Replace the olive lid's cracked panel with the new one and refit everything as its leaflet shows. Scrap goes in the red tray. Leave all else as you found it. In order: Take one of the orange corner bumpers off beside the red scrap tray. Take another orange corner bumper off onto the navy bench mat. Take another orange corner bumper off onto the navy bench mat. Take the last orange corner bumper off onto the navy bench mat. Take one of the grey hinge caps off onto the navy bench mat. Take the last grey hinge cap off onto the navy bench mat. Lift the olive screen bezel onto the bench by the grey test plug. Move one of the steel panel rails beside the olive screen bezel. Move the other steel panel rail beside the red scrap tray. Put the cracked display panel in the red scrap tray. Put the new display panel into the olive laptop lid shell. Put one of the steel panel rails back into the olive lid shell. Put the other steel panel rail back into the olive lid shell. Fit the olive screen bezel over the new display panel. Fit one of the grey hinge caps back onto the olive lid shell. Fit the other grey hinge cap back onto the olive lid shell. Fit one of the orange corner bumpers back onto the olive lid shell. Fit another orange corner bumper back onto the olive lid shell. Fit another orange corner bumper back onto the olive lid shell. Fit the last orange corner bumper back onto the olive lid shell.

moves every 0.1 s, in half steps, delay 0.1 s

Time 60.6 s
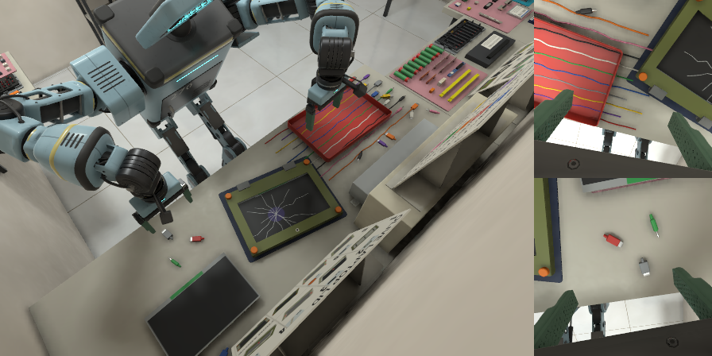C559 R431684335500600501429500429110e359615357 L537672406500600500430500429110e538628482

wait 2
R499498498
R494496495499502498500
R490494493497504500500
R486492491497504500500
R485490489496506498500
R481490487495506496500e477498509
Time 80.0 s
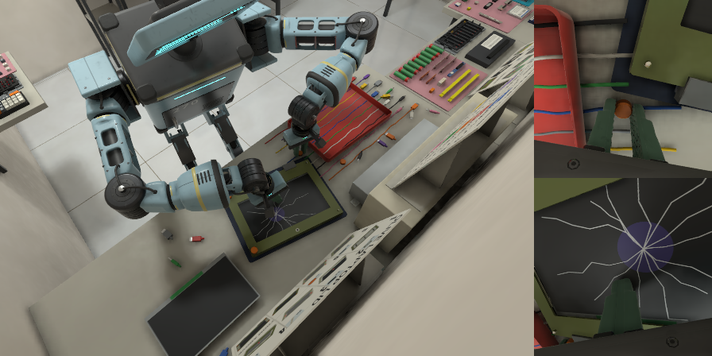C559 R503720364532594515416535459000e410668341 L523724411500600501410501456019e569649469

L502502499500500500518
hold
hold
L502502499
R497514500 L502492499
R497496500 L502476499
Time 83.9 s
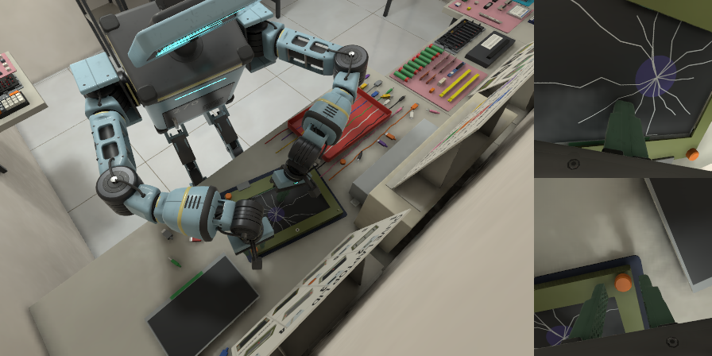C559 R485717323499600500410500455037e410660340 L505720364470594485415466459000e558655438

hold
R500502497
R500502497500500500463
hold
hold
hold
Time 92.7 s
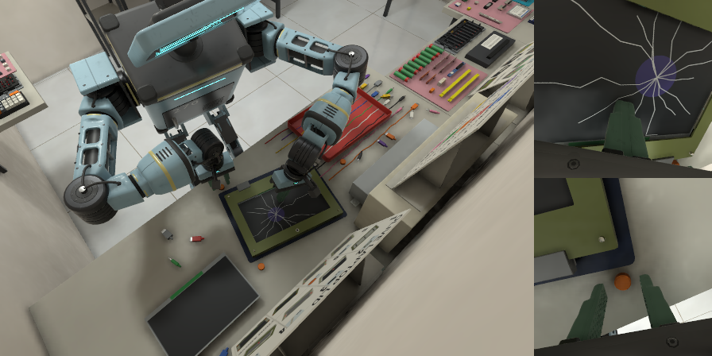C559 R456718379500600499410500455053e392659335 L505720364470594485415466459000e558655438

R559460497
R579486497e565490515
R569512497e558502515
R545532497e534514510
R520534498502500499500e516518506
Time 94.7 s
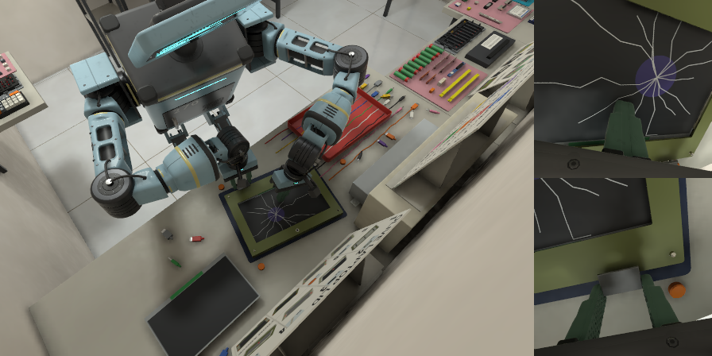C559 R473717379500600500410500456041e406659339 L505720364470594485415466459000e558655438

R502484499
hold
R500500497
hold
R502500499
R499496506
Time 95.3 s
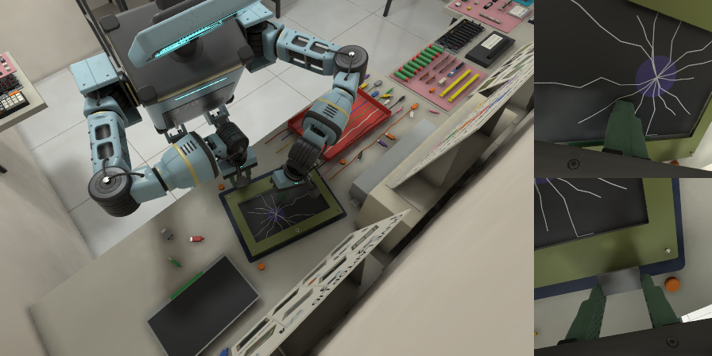C559 R473714379500600500410500456041e406657339 L505720364470594485415466459000e558655438

R495490514
R487502529
R482522543
R484538536e511514505
R491546519
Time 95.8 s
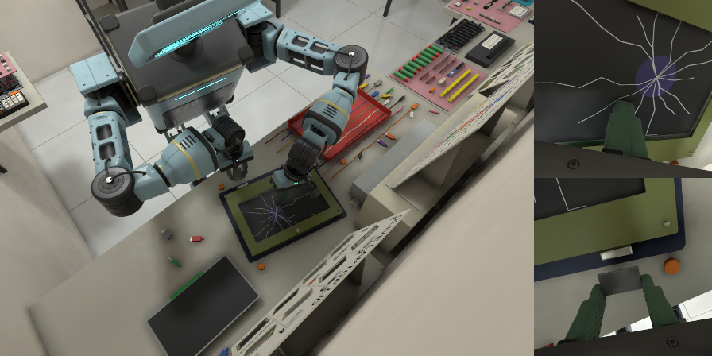C559 R469718387500600500410500455041e408659339 L505720364470594485415466459000e558655438

R497540507
R500530500
R500516497
hold
hold
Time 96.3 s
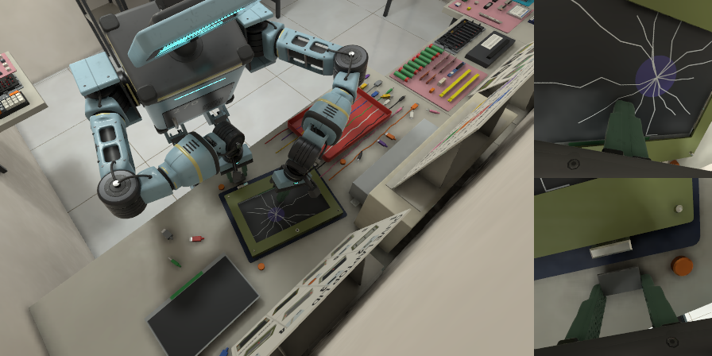C559 R468724388500600500410500455041e408662339 L505720364470594485415466459000e558655438

R500504497500500500518
hold
hold
hold
L501518502
L501500502
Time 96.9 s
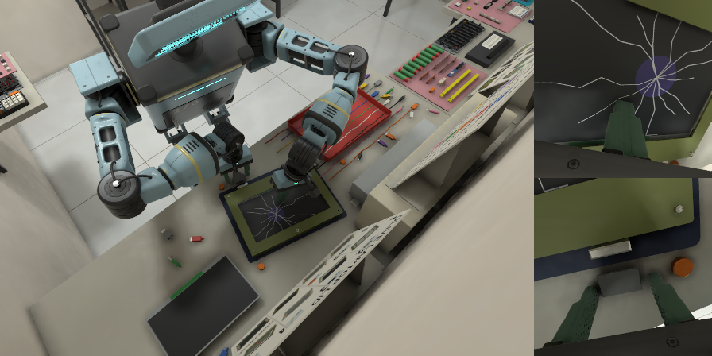C559 R468724388500600500410500456059e408663339 L505720364470594485415466459000e558655438

R502494499 L503478510502500499540
R502476499 L505456528502500496540
R508458497500500500460 L511454553505500489540
R521444485500500497460 L518476580509500479540e517458537
R541446471503500493460e499480498 L524498596515500472531e514458537
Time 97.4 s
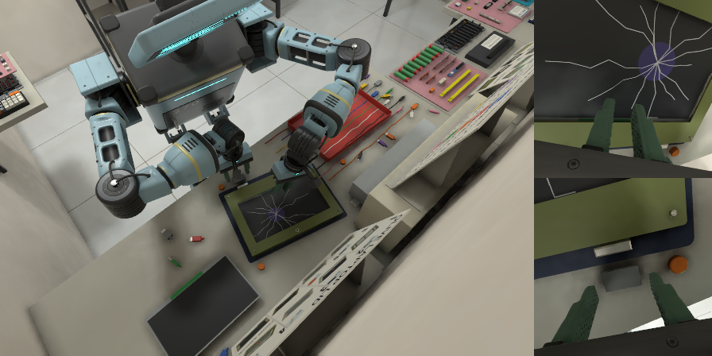C559 R470718387500600500410500455052e408658339 L506713372476596488414473458035e561648445

R564468456508500484460e497492500 L526506602517500468500e509464533
R580490447512500479469 L523506594516500471500
R587496440513500473500 L516502567512500479500
R587504443513500473500 L512504541508500487500
R584508442512500472500 L506502518
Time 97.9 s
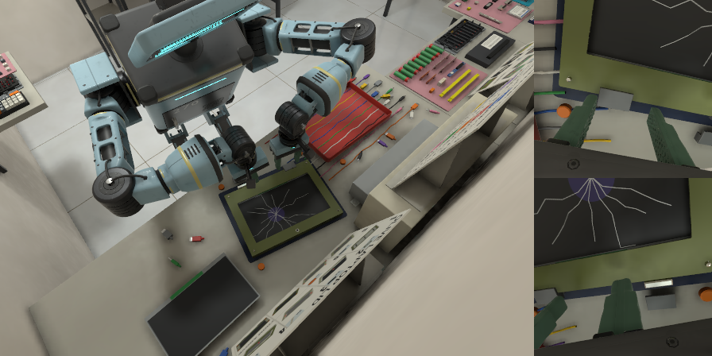C559 R489711374518598510412520457000e408661339 L512713395499600500410499456059e563642451

R575516451510500476500
R550536467505500486500e512526506
R523548484
R508540494
R502526499
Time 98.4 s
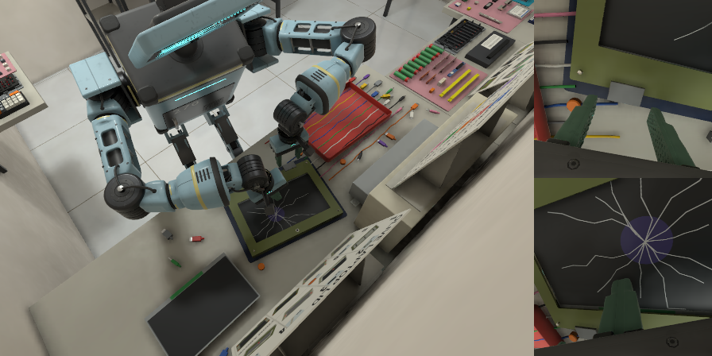C559 R503719365530594516416534458000e411669341 L512713396500600501410501456059e563642451

R500520500
R500522500
R500524500
hold
hold
L500522497
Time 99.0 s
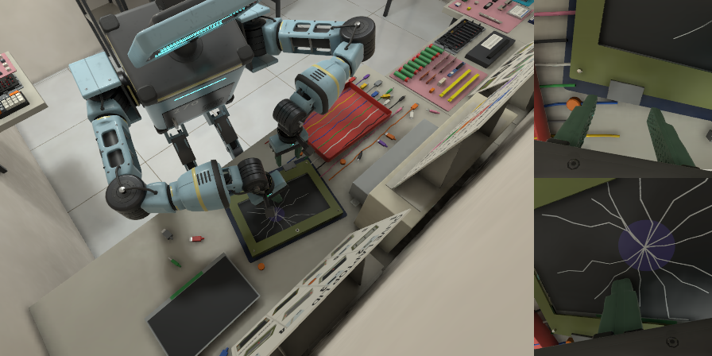C559 R503720365531594515416535458000e410669341 L512713396500600501410501456059e563642451

L500540497
L500536497
L502524496e498504494
L502514499
hold
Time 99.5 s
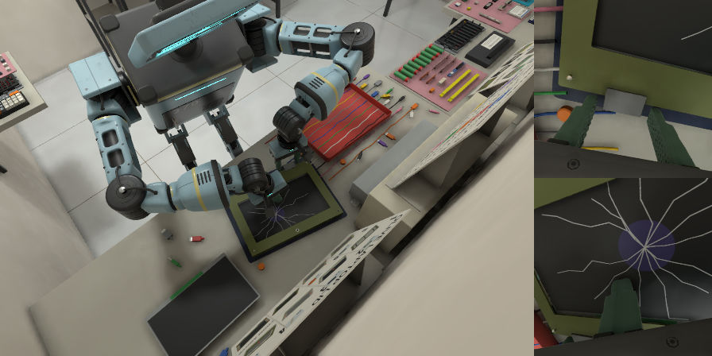C559 R503720365531594515416535458000e410669341 L512721396500600501410501456059e563645449

hold
L503500498500500500460
L503500498500500500460
L500500497500500500460
L500502497500500500460
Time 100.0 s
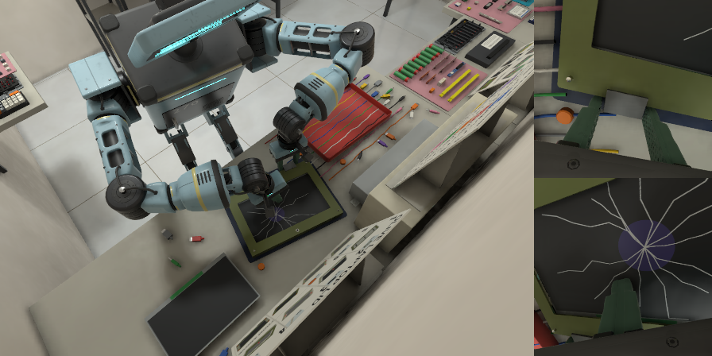C559 R503720365531594515416535458000e410669341 L512721396501600501410501456042e563645449

L500500497500500500490
L502490499500500500490
L502478499500500500490
L502474499
L502476499
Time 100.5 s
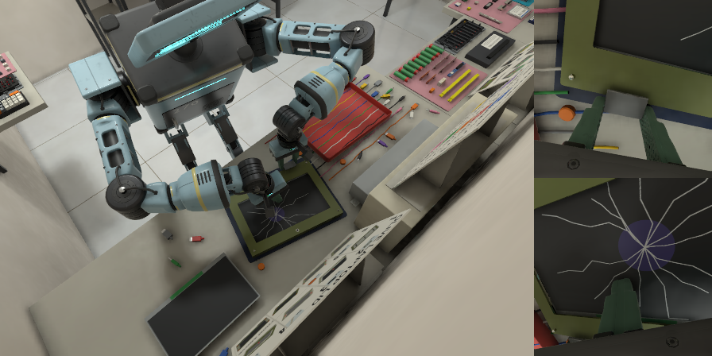C559 R503720365531594515416535458000e410669341 L512718396501600500410501456041e563643450

L502486499
hold
hold
hold
L497496507
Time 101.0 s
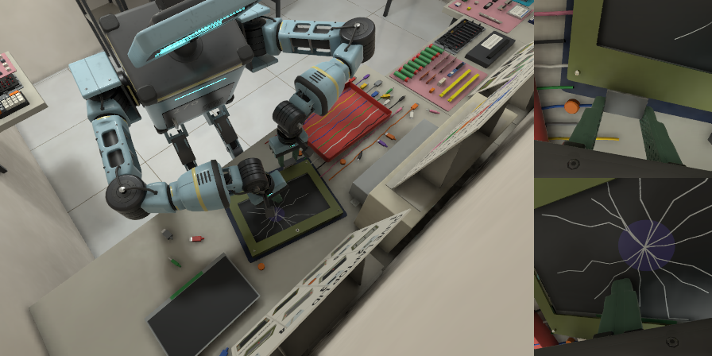C559 R503720365531594515416535458000e410669341 L512715396501600501410501456041e563642451

L493492517
L486504532
L482524543
L486540535e507514507
L494546519e504518499
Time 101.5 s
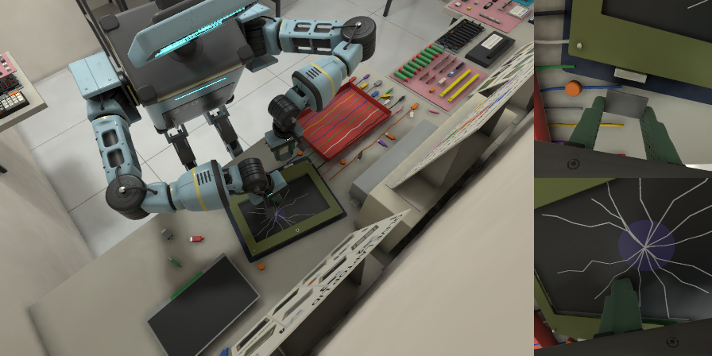C559 R503720365531594515416535458000e410669341 L508718405501600500410501456041e564644453

L499540506e501520494
L500528500e502512496
L500514497
hold
hold
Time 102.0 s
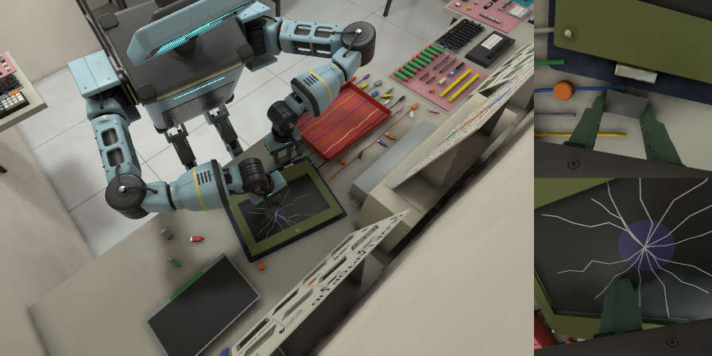C559 R503720365532594515416535458000e410668341 L508724405501600500410501456041e564646452

L502504499500500500518
hold
hold
hold
R500522500 L502498499
R500510500 L502484499
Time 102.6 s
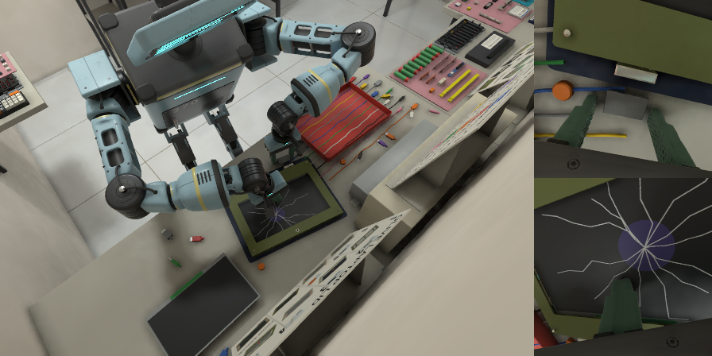C559 R504720365531594515416535458000e410669341 L508725405501600500410501456059e564646452

R496492498500500503540 L505464496500500500511
R482466488500500503540 L511442487
R462444475498500504540 L518426480
R436460460492500516529 L528422467
R416488445487500529500 L540430456e494466509
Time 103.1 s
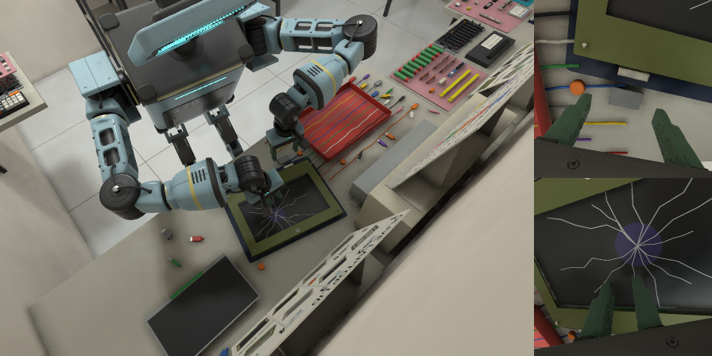C559 R498712360528595514415531458036e405663338 L511710402501600500410501456070e564639456

R408504438485500533500e466468487 L552458443e493482497
R408506438486500532500e466470490 L563486433e494502485
R429504453489500525500 L568500427e494506477
R455504468492500516500 L568506427500500500500
R477502485496500508500 L566506428
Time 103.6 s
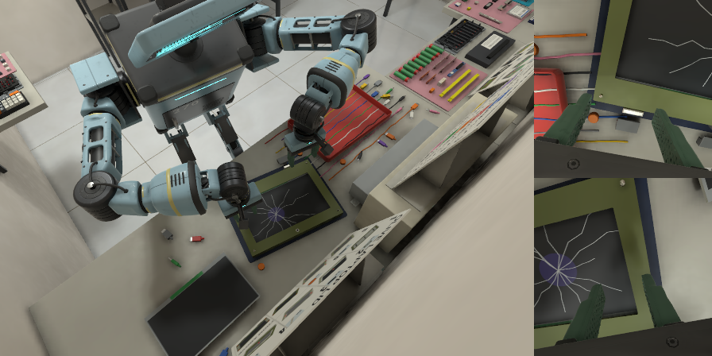C559 R476713346503600502410503456044e397657336 L527703385500600501410501456070e562638451

L563504433
L547504449
L528504467
L514502485
hold
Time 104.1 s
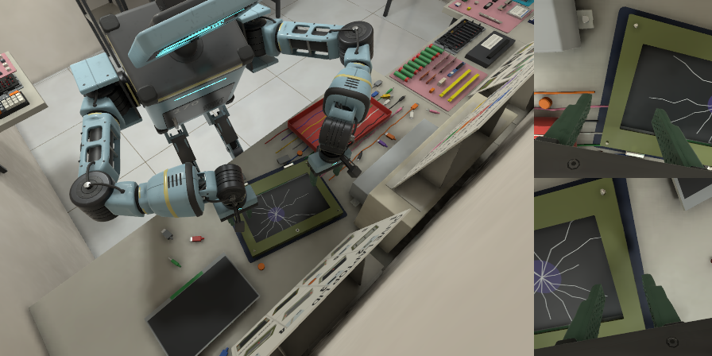C559 R474713345500600500410501455044e397657336 L540703371500600501410501456070e560641445

hold
hold
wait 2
R498500501 L498500501
hold
R500500500
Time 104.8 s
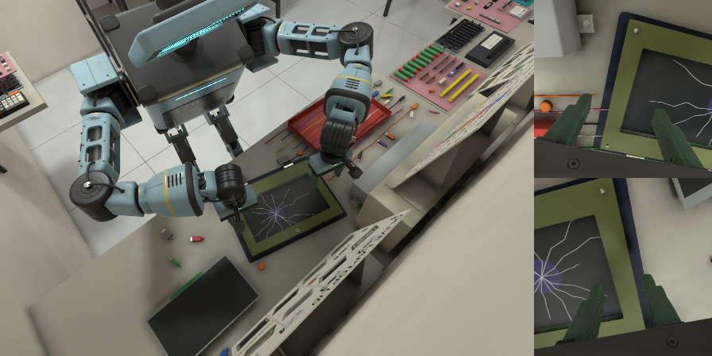C559 R474713345500600500410501456044e397657336 L540703371501600501410501456070e560641445

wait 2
R500522500500500503500
R500540500
R501536502
R501524502
R500512500
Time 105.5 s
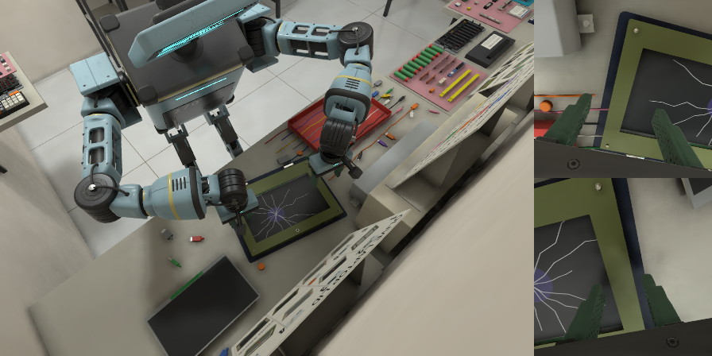C559 R474719345499600500410499456044e398661336 L540704371501600501410501456070e560641445

R500504500
hold
R500500500500500500460
R500500500500500500460
R500500500500500500460
R500500500500500500470
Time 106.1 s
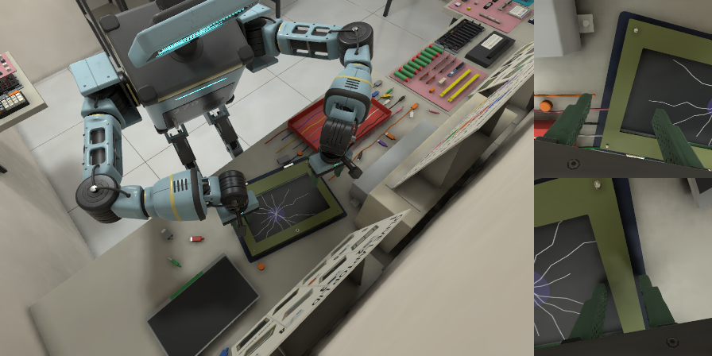C559 R474720345499600500410499456027e398661336 L540704371501600501410501456070e560641445

hold
hold
R500490500
R500478500
R501470502
R497470500
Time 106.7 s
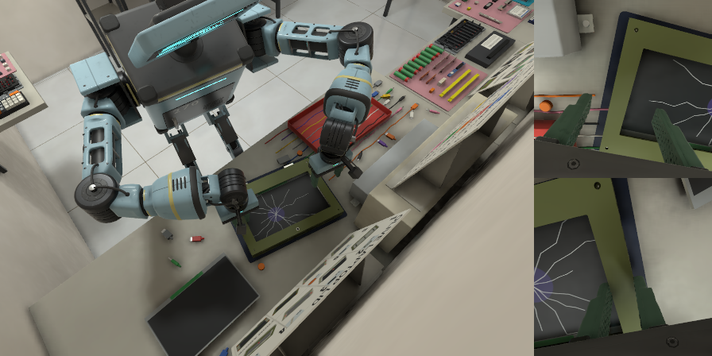C559 R474716345499600500410499456026e398659336 L540704371501600501410501456070e560641445

R477474489500498500500
R454480477500496500500e454484491
R434490466502494499500e431488490 Le498494501
R425496460502492499500
R422500460500492500500
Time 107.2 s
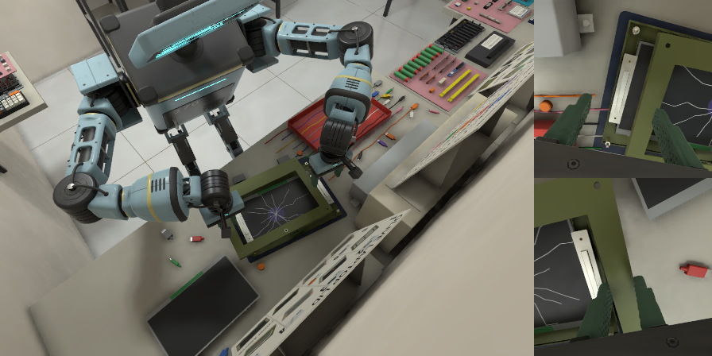C559 R461712338499600500413500451026e384656334 L540703371501600500410501456070e560640445

R419502460500492500500
R419500460500492500500
R419500460500494500500e423496509
R419500460500494500500e428492513
R422500460500492500500
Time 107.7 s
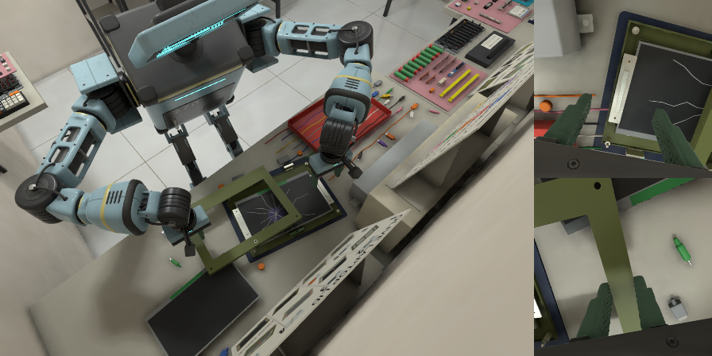C559 R439712327499600500417499445026e362656336 L540703371501600501410501456070e560640445

R422500460500492500500
R421500458501492502500
R421500458500492500500
R419500460500492500500
R420500461500492500500
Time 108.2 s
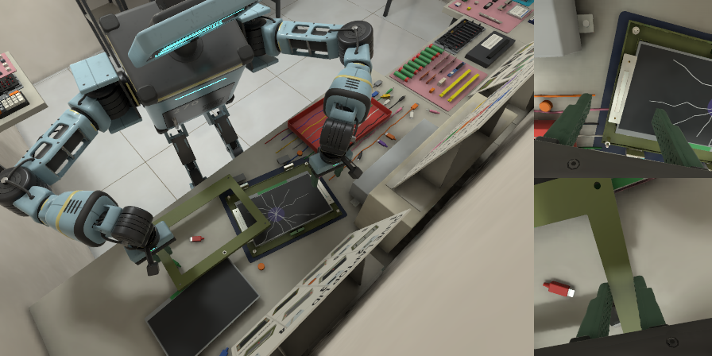C559 R417712315499600500422499438026e344658342 L540704371501600501410501456070e559640445

R420502461500492500500
R422506460500492500500e454496525
R426512462500494500500
R447530474500496500500
R469546485
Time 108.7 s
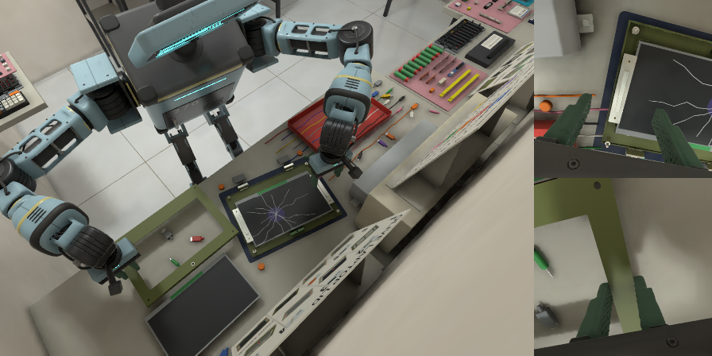C559 R397716305499600500426499433026e333658348 L540703371501600501410501456070e559640445

R488542494
R498528497
R500514500
hold
hold
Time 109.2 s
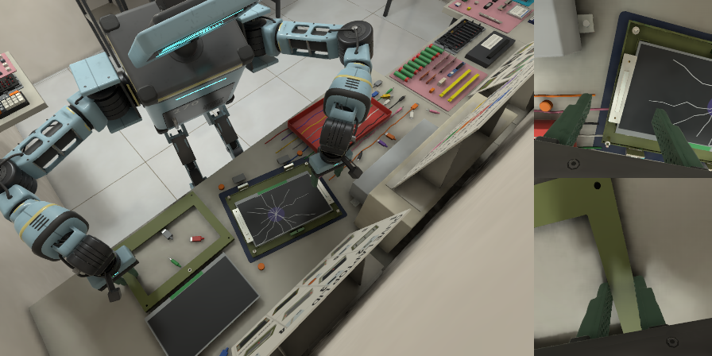C559 R395723304499600500426499433026e332660348 L540703371501600501410501456070e559640445

R500502500500500500518
hold
hold
hold
R501496502 L500500500500500500460
R501482502 L500500500500500500460
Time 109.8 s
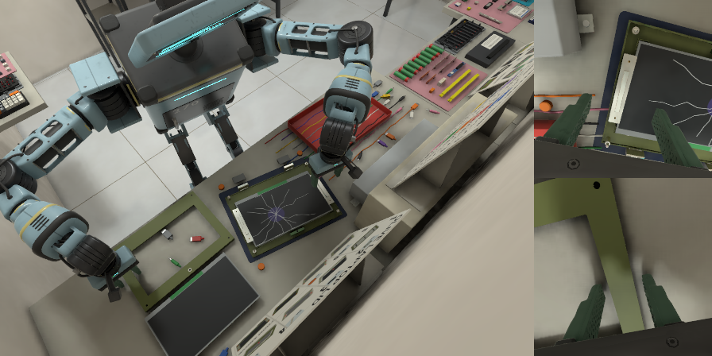C559 R395723304499600500426499433044e332660348 L540704371501600501410501456069e559640445

R504466502500500500470 L500502500500500500460
R523454511500502500500 L500504500500500500460
R547450521 L500506503
R569468531500506500500e540486476 L500508503
R585490540500510500500e551490471 L501508502
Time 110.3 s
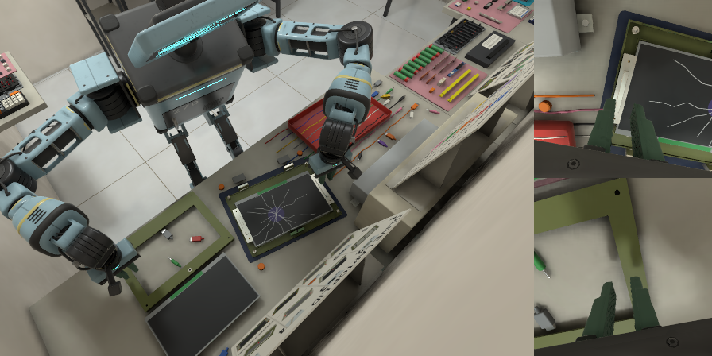C559 R402712308499600500425499434014e337658345 L540705372501600501410501456015e560641445

R592502545500510500500e555496470 L500510500
R590504546500508500500e561500471 L498514504
R592498545500508500500 L497510502
R590502543502510499500 L500516503
R592502542502510499500 L500518503
